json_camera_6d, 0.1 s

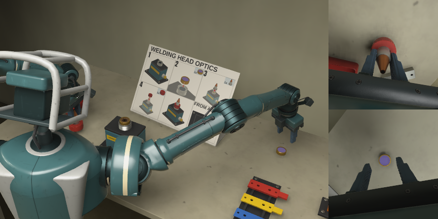R 459 94 1426, 19 70 69, 52 52 -68, 54. L -359 33 1533, -2 80 59, -43 53 -73, 29. Base. Camera 999, 2 -81 -59
{"right": {"position": [0.459, 0.094, 1.426], "rotation": [0.833, -0.486, 0.263, 0.519, 0.522, -0.677], "gripper": 0.054}, "left": {"position": [-0.359, 0.033, 1.533], "rotation": [0.905, 0.268, -0.332, -0.426, 0.530, -0.733], "gripper": 0.029}, "base": [0.000, 0.000, 0.000]}

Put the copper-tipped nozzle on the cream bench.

{"right": {"position": [0.459, 0.094, 1.426], "rotation": [0.833, -0.486, 0.263, 0.519, 0.522, -0.677], "gripper": 0.054}, "left": {"position": [-0.359, 0.046, 1.541], "rotation": [0.909, 0.262, -0.325, -0.417, 0.533, -0.736], "gripper": 0.000}, "base": [0.000, 0.000, 0.000]}
